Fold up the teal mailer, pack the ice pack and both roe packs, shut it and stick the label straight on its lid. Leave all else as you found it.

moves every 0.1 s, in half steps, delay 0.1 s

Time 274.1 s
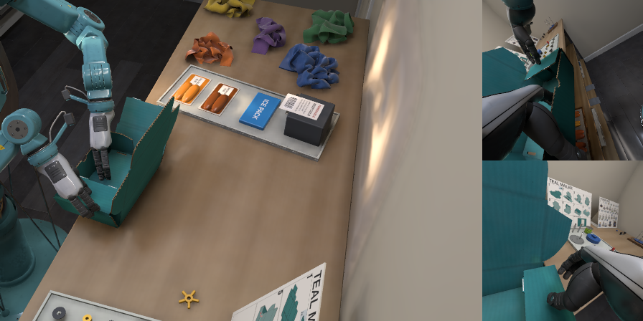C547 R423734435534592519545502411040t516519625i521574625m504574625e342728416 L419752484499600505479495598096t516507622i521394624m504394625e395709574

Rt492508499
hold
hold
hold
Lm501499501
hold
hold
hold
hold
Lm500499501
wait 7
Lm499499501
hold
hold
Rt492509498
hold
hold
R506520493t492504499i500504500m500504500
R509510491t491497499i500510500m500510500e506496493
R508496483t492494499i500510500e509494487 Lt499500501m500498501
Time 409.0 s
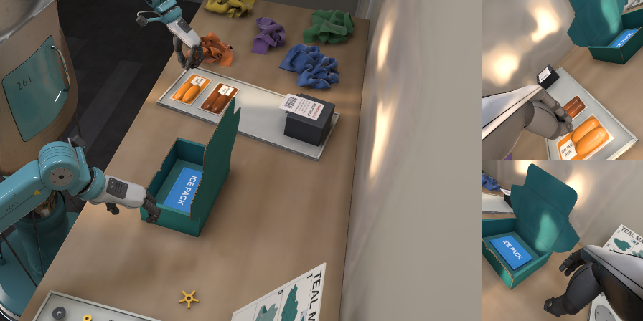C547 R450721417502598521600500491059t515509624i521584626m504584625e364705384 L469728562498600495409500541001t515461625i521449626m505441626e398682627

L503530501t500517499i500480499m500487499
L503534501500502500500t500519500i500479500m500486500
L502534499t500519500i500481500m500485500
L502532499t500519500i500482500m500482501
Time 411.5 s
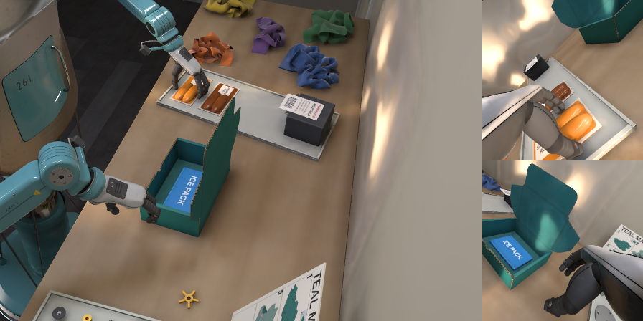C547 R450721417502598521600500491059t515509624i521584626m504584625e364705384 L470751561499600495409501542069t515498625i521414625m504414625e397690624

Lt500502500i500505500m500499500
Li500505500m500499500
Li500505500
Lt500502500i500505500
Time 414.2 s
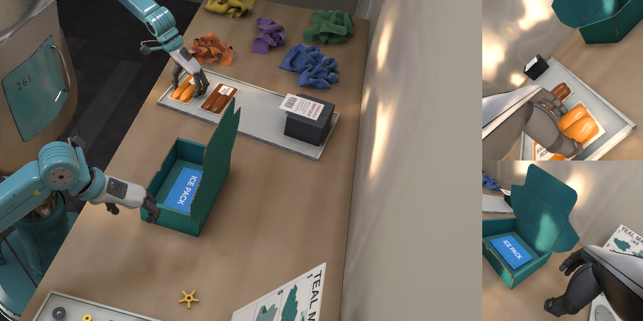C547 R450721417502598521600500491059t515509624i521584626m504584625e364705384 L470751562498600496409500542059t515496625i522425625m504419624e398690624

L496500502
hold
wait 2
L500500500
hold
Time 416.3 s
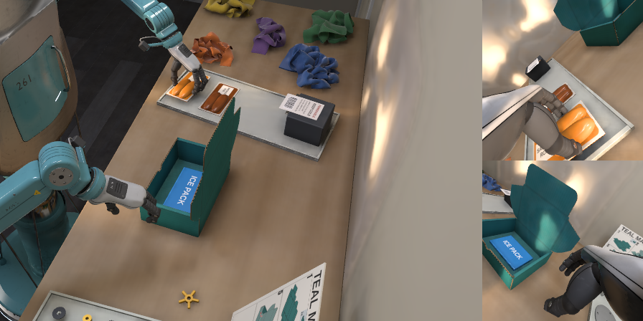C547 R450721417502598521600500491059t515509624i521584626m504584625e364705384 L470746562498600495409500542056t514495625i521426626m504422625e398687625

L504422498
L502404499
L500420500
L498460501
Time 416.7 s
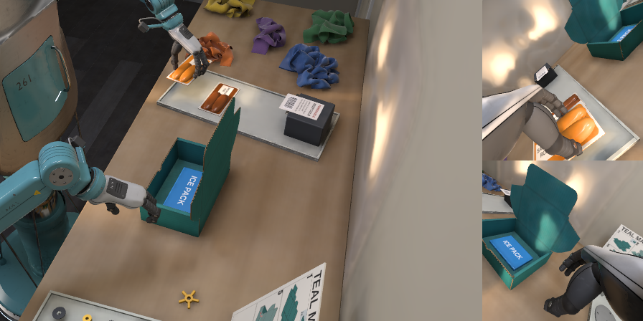C547 R450721417502598521600500491059t515509624i521584626m504584625e364705384 L470729562498600495409501542056t514495625i521426626m504422625e399681627

L500490500
hold
hold
hold
L501500502e497522493
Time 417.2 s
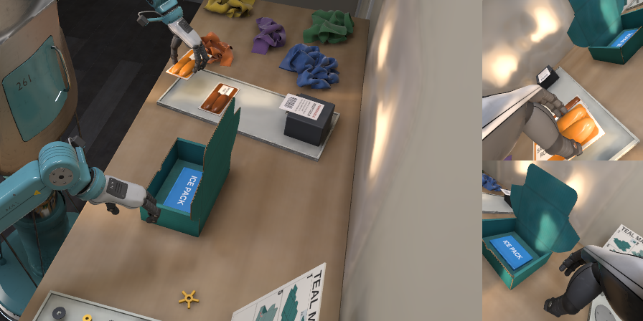C547 R450721417502598521600500491059t515509624i521584626m504584625e364705384 L470728562498600495409500542056t514495625i521426626m504422625e399681627

Le490542487
Le489552481
L500498496e495552476
L507498462e531534477
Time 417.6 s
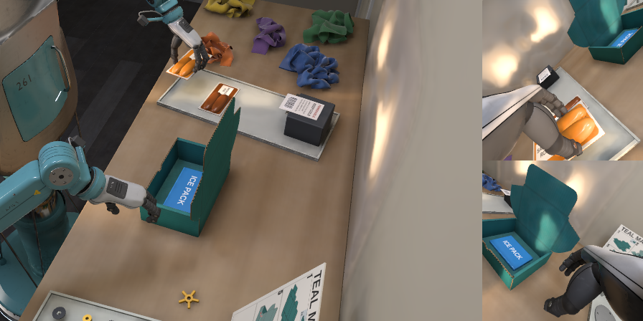C547 R450721417502598521600500491059t515509624i521584626m504584625e364705384 L470728562498600495409500542056t514495625i521426626m504422625e397691623

L513498423501498502500e573512477
L516498402501496502500e591518462
L512496397500496500500e584546439
L507494391497496499500
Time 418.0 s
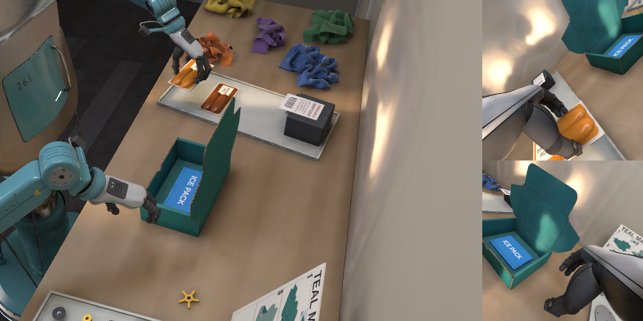C547 R451721417502598521600500491059t515509624i521584626m504584625e364705384 L473728543497600496408499540056t514495625i521426626m504422625e413697615

L503494386497496499500
L500494385e568550398
L498494386500498500500e562538396
L499494388500496500500
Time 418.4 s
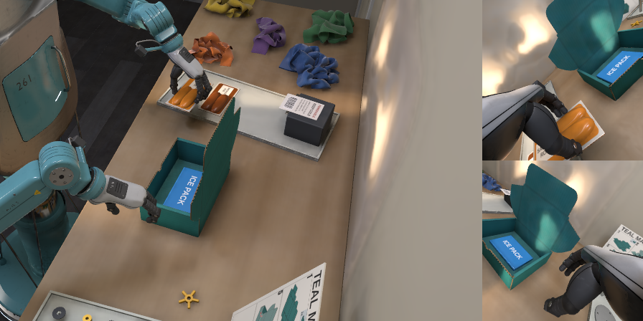C547 R451721417502598521600500491059t515509624i521584626m504584625e364705384 L473727522497600495408499538056t514495625i521426626m504422625e424707599

L499496388500496500500
L499496388499496498500
L499496388499496498500
L497496389
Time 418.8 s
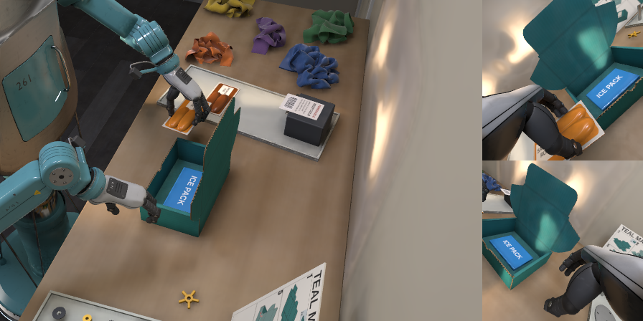C547 R450721417502598521600500491059t515509624i521584626m504584625e364705384 L473726496498600495406500535056t514495625i521426626m504422625e436713569

L497496389500498500500
L497496389500496500500e519484399
L499496388e530464411
L501506392497496499500e529454425
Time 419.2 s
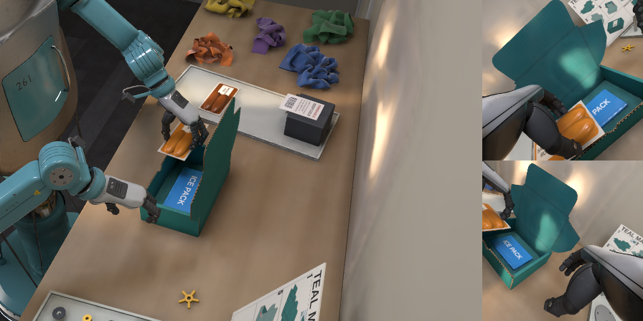C547 R450721417502598521600500491059t515509624i521584626m504584625e364705384 L472725472498600496405499533056t514495625i521426626m504422625e441709547

L504522399497496499500e513464428
L509548425
L514574458
L515582484
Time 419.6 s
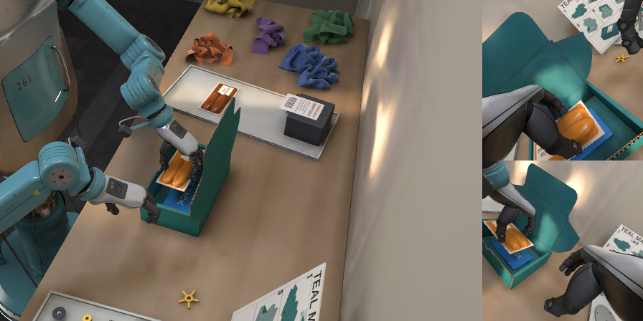C547 R450721417502598521600500491059t515509624i521584626m504584625e364705384 L474732456498600496405500531056t514495625i521426626m504422625e442705536

L510572498
L505556502
L503546501
L501532502t502487500i500510498m500499500
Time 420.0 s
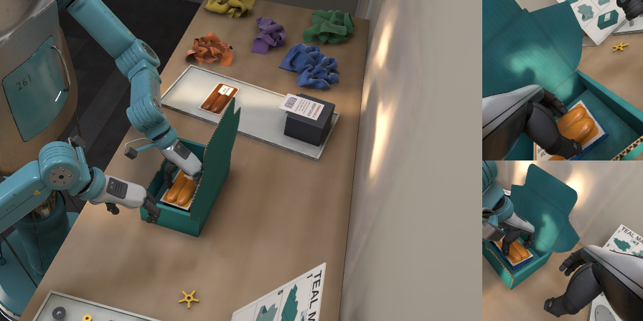C547 R450721417502598521600500491059t515509624i521584626m504584625e364705384 L476747455498600495405500531056t514495625i521426626m504422625e438710536

Lt501493500i500499500m500494500
Lt501499500i500487500m500489501
Lt501502500i500484500m500489501
Lt501504500i500484499m500493500
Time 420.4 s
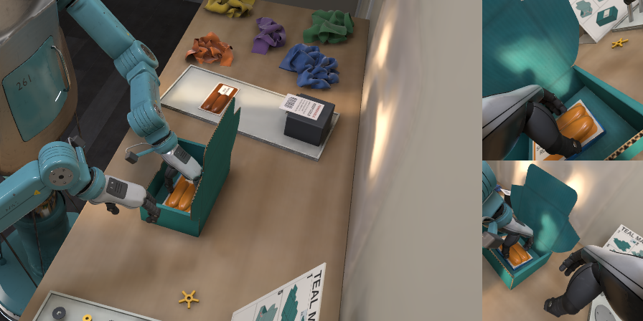C547 R450721417502598521600500491059t515509624i521584626m504584625e364705384 L476749455499600495405500531061t515493625i521419626m504415625e437710537

Li500492499
Li500498500
Li500501500
Li500502500
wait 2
L502456504
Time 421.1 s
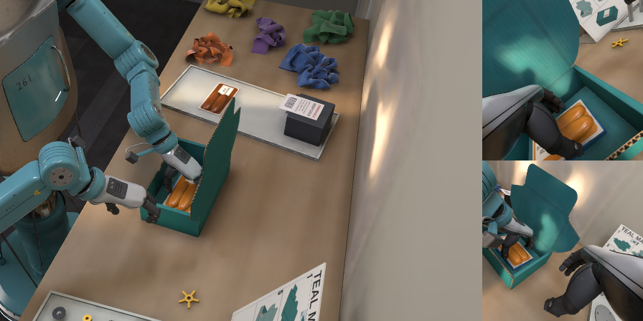C547 R450721417502598521600500491059t515509624i521584626m504584625e364705384 L476749455498600495405500531072t515497625i521410625m504410625e437710537

L503414512e526472503
L508410541e532474527
L511432572e528486555
L515454594
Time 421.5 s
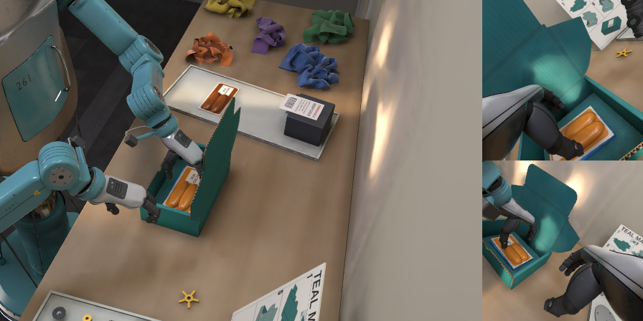C547 R450721417502598521600500491059t515509624i521584626m504584625e364705384 L477734461499600495405500531072t515497625i521410625m504410625e443706543

L518468602
L518478606
L517482609
L517486609501502502500
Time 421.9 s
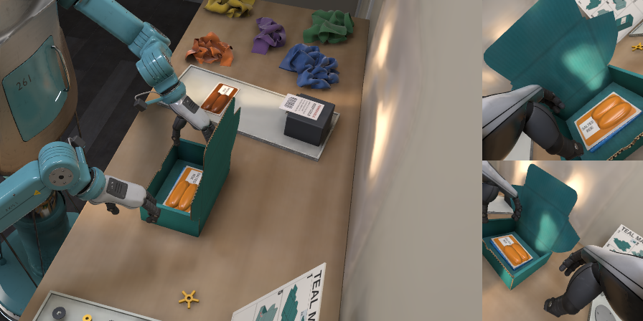C547 R450721417502598521600500491059t515509624i521584626m504584625e364705384 L480727482499600495405501531072t515497625i521410625m504410625e444706562

L519492608501504502500e491484604
L520500610501504502500
L520502610500506500500
L519504608500506500500
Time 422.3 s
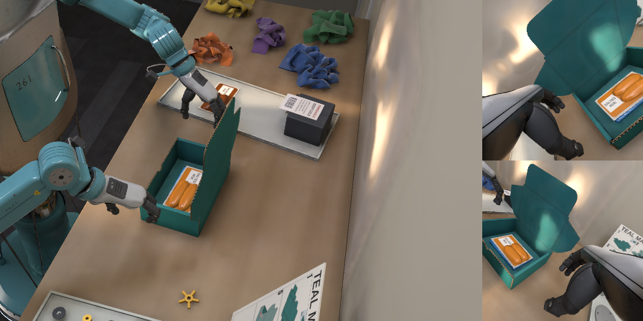C547 R450721417502598521600500491059t515509624i521584626m504584625e364705384 L484726503498600495406500533072t515497625i521410625m504410625e441704579

L519504608502506499500
L521504607502506499500
L521502607500506500500
L519504608501506502500
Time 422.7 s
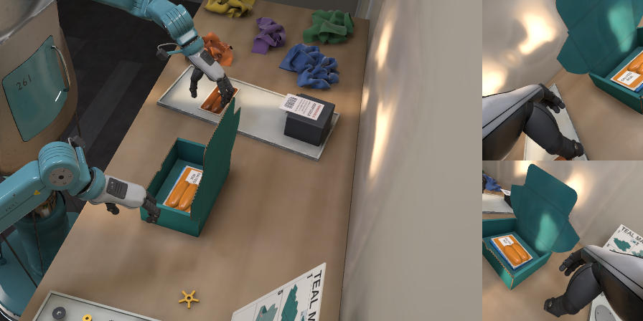C547 R450721417502598521600500491059t515509624i521584626m504584625e364705384 L488727525499600495407500538072t515497625i521410625m504410625e433697600

L517510604501506502500
L516528587500504500500
L512548565500502500500
L506566537
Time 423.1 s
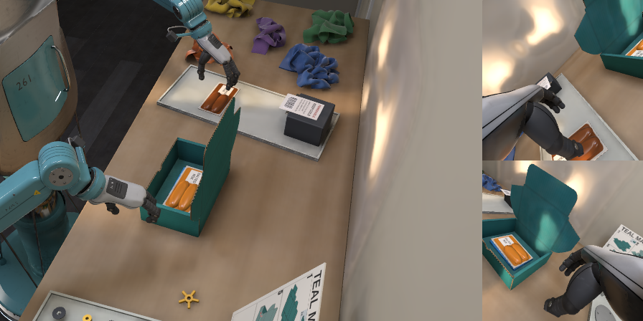C547 R450721417502598521600500491059t515509624i521584626m504584625e364705384 L492729547498600495409500542072t515497625i521410625m504410625e424687615

L502572514
L500550500
hold
hold
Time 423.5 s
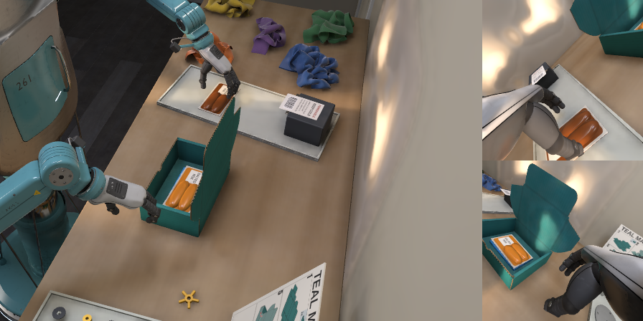C547 R450721417502598521600500491059t515509624i521584626m504584625e364705384 L492742551497600495409500542072t515497625i521410625m504410625e421689616

hold
L500500500
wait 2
L501522502
L499542503499500498500
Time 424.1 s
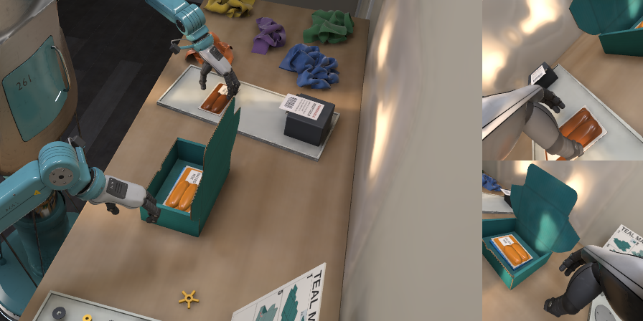C547 R450721417502598521600500491059t515509624i521584626m504584625e364705384 L493743551498600495409500542072t515497625i521410625m504410625e421689616

L498546501
L500534500
L502518499
hold
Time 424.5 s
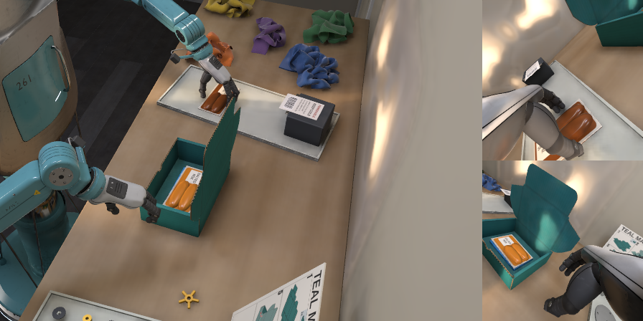C547 R450721417502598521600500491059t515509624i521584626m504584625e364705384 L492751551498600495409501542072t515497625i521410625m504410625e419692614

L498502501
Lt500498500i500503500m500503500
Lt500495500i500506500m500505500
Lm500505500
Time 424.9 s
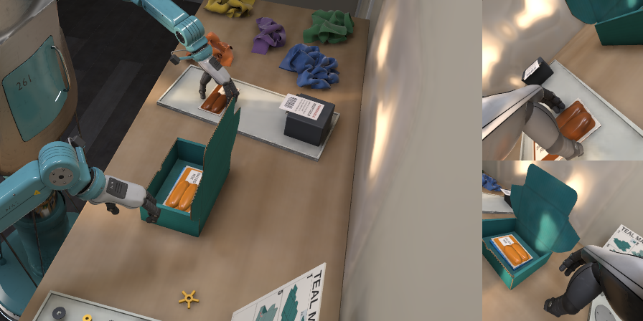C547 R450721417502598521600500491059t515509624i521584626m504584625e364705384 L492751552498600495409501542068t515495625i521413625m504412625e419693614

Lt500496500i500506500m500505500
Lt500496500i500505500m500505500
Lt500496500i500505500m500505500
Lt500496500i500505500m499500500
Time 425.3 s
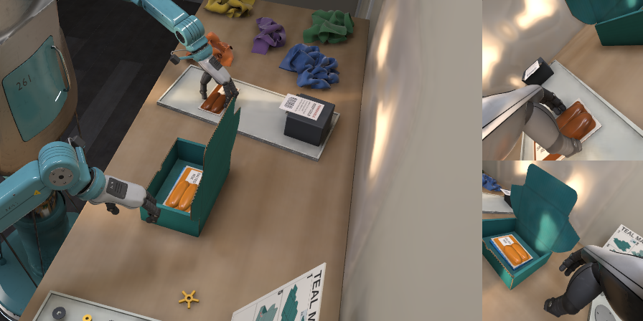C547 R450721417502598521600500491059t515509624i521584626m504584625e364705384 L492751552499600495409501542060t515492624i521419625m504416625e419693614

Lt500496500i500505500m500499500
Lt499500500i500501500m499500500
Lt500494500i500504500m500503500
Lt500493500
hold
Li500505500
Lt500492499i500506499
Lt500491499m500503499
Lt500490499i500507499m500504499
L500500500t500489499
L502494499t500488499i500506499
L502486499t501487499i500507499m500505499
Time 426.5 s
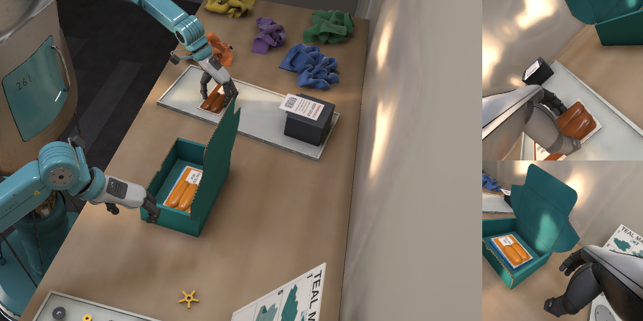C547 R450721417502598521600500491059t515509624i521584626m504584625e364705384 L492751552498600495409501542055t515489624i521422625m504416625e419693614

L500476500t501486498i500508499m500506499
L500460500t501484498
L502440499
L502422499e512460512
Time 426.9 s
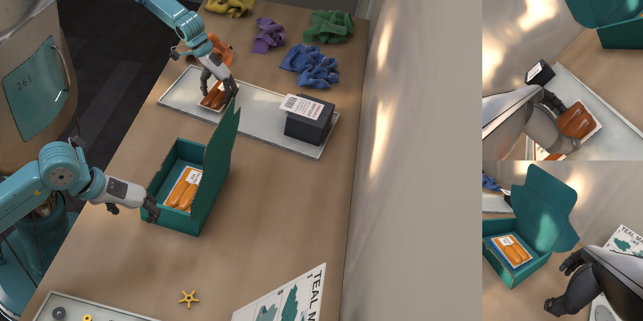C547 R450721417502598521600500491059t515509624i521584626m504584625e364705384 L492746552498600495409501542055t515489624i521422625m504416625e420690615

L500406500501500502500
L500420500
L500458500
hold
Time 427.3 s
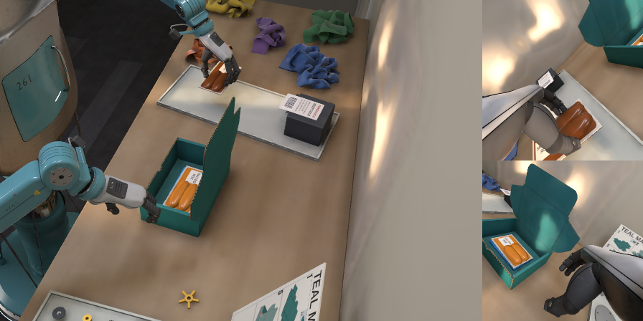C547 R450721417502598521600500491059t515509624i521584626m504584625e364705384 L493729552498600496409500542055t515489624i521422625m504416625e422682618

hold
hold
L490498454500498500500
L480496410500496500500
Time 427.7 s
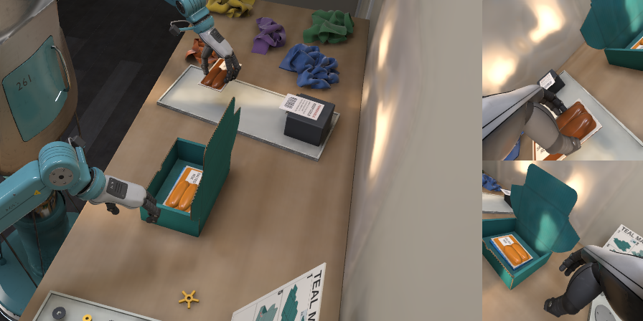C547 R450721417502598521600500491059t515509624i521584626m504584625e364705384 L492728551498600496409500541055t515489624i521422625m504416625e422682618

L477496389500496500500
L477496389500496500500
L476496390
L476496390500498500500
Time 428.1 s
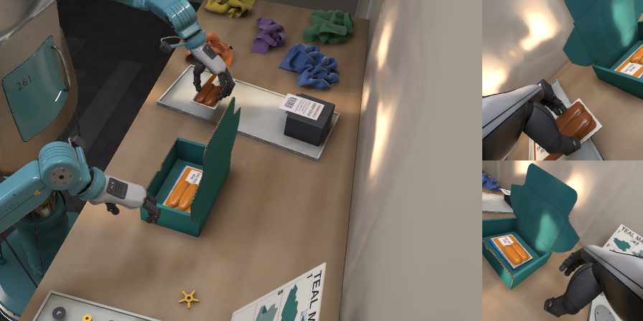C547 R450721417502598521600500491059t515509624i521584626m504584625e364705384 L488727528498600495408500539055t515489624i522422625m504416625e430695605

L476496390500496500500
L476494390
L476494392499496498500
L476496392
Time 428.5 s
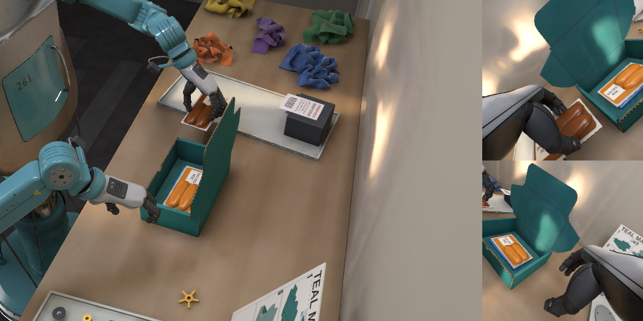C547 R450721417502598521600500491059t515509624i521584626m504584625e364705384 L482726505498600495407500537055t515489624i522422625m504416625e439704584

L476496392500496500500e523508397
L476496392e518500397
L476496392500496500500e511498396
L476496390e504496395
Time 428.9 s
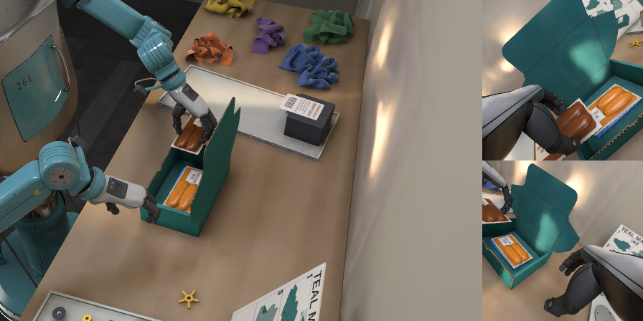C547 R450721417502598521600500491059t515509624i521584626m504584625e364705384 L477725479498600496406500534055t515489624i522422625m504416625e444706557

L477500389497496499500e497492398
L481510397
L493540424500498500500
L504570452
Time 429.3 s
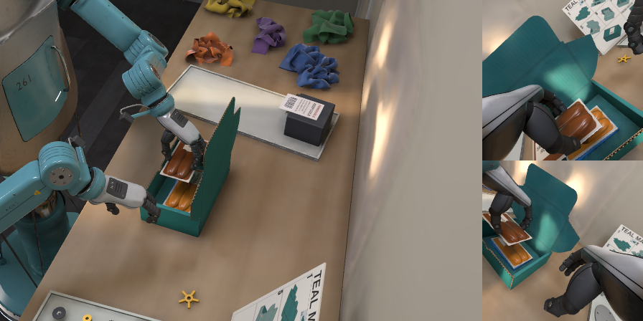C547 R450721417502598521600500491059t515509624i521584626m504584625e364705384 L473729458498600496405500532055t515489624i522422625m504416625e442704537

L510576478
L508564494497500499500
L505550502
L502540504i499508499
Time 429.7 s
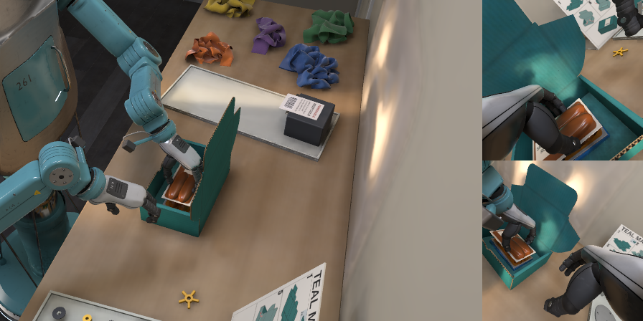C547 R450721417502598521600500491059t515509624i521584626m504584625e364705384 L475741455498600495405500531055t515489624i522422625m504416625e439707536

L501524502t500490500i499503500m500503500
Lt500500501i500494501m500498500
Lt500507500i500488500m500494500
Lt500508500i500488500m500493500
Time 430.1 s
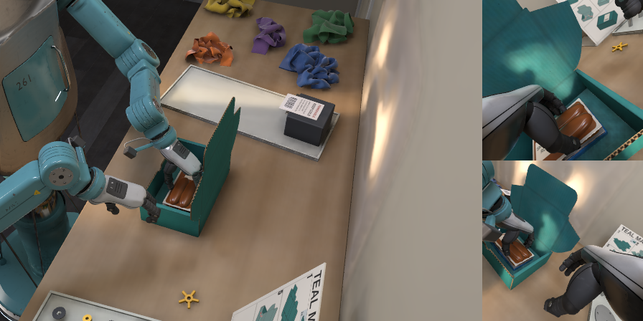C547 R450721417502598521600500491059t515509624i521584626m504584625e364705384 L475745455498600495405500531057t515489625i521420626m504415625e438709537

Li500491499m500495500
Li500497500
hold
Li500501500
Li500501500
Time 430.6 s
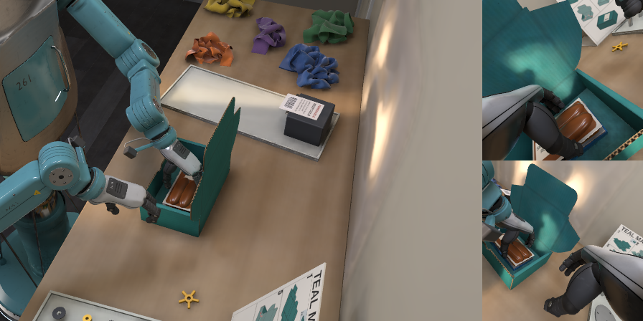C547 R450721417502598521600500491059t515509624i521584626m504584625e364705384 L475745455498600495405500531072t515497625i521410625m504410625e438709537

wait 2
R517500494502508499500t500497500i500504500m500504500 L496456500t500506500i500494500m500494500
R534502487504516498500 L494418505e523472498
R541502483504520500500i500503500m500503500 L501416526500504500500
R543502484504520500500 L512440554501508497500
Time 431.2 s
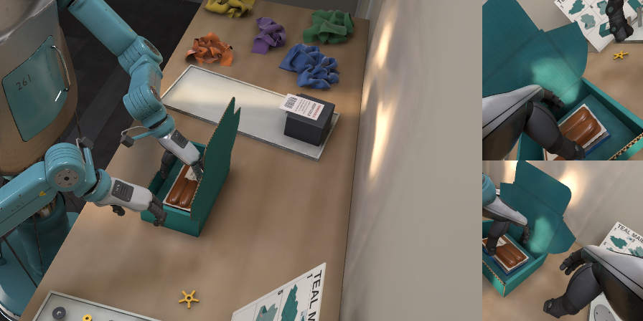C547 R455721415504597522599500483065t515507624i521587626m504587625e366706385 L474734456499600494405501532083t515502625i521405625m504404625e440707537

R546502485504518498500 L521466578499512498500
R548502484504516498500 L528486593498514496500
R551502485502512499500 L531496600498514496500
R552502489500508500500 L532500598498516496500
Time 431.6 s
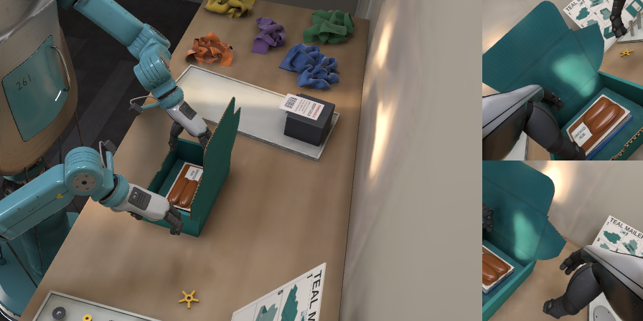C547 R466721411507597525595500470066t515507624i521587626m504587625e376706389 L480728476501600493409504541084t515503625i521404625m504404625e444706557

R547504502 L530508583496518491500
R539506513 L527520563493516485500e483498592
R524506524 L520536535492508484500
R513504529 L511544510494500487500
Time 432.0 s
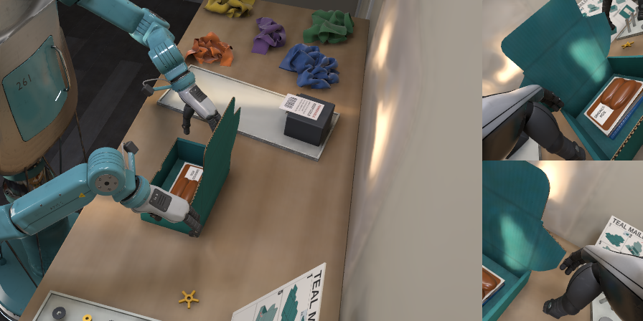C547 R475722414508597525595500469066t515507624i521587626m504587625e383705393 L486732489509599489414514550084t515503625i521404625m504404625e441706575

R508506532 L505540496495492494500
R504506531 L501528493497488497500
R489504523502500499500 L500516496499490498500
R471504513504500498500
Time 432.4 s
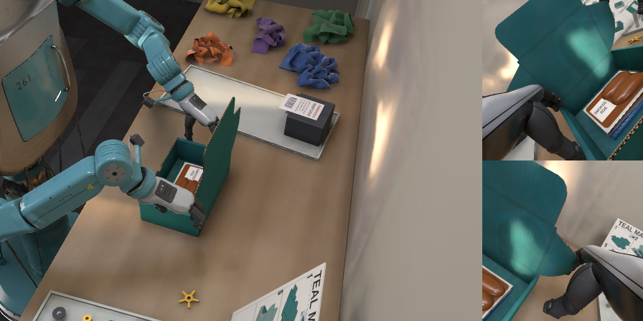C547 R475723420508597525595500469066t515507624i521587626m504587625e384707396 L487737488514598487412519544084t515503625i521404625m504404625e437710575

R464504508505500497500
R464502508505500497500
R465502510506500499500 Lt501499500m500499501
R465500514506500499500
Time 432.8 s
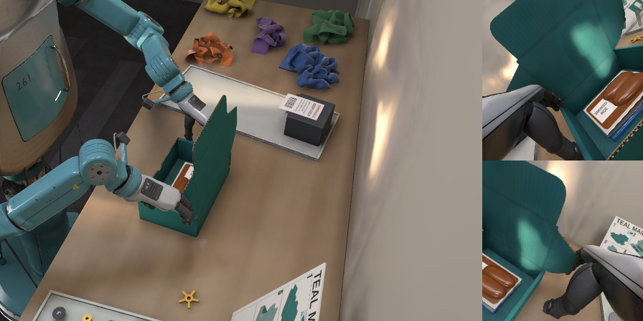C547 R467724422510595528595500469067t515507624i521589625m504587625e377710394 L487738488514598487412519544085t513503624i521404625m504403625e437710575

R467498520508500498500i500497500
R472498524510500498500 Lt503500500
R480496529512498497500i500495500 Lt505500500
R486496533515498495500 Lt506499500
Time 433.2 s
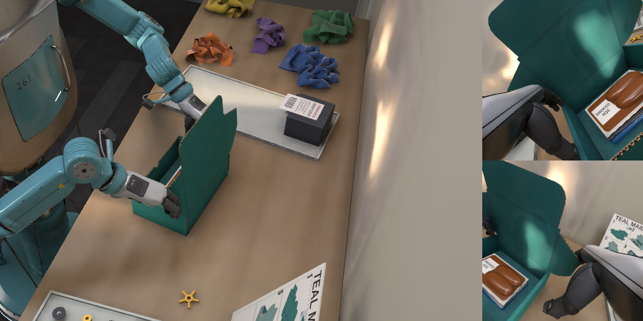C547 R461723426512593534595500468067t515506624i520590625m504587625e372712394 L487738489514598487412519544085t511503624i522402625m504404626e437710575

R496496535517498494500i501495500 Lt507499500m500500499
R504498538515500495500i501495500 Lt508499500i499502501
R512500536515500495500i501495500 Lt508499501i499503501
R516498534514500496500i501497500 Lt506499501i500501500
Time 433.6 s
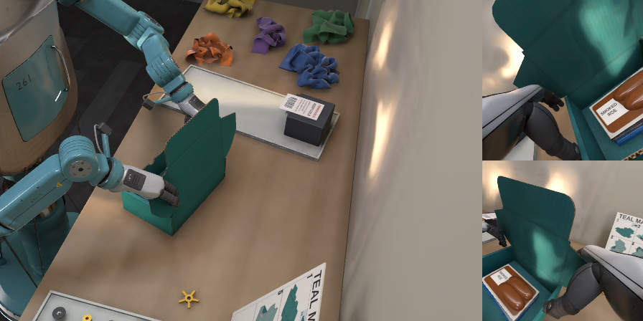C547 R462722434515588545595500468065t515506624i521586625m504587625e371716397 L487738489514598487412518544084t517503624i521404626m504404625e437710575

R519500531514498496500 Lt503500501
R518502529512498497500 Li500499500
R511502519i500501500 Li500499500
Ri500503500 Lt502499500
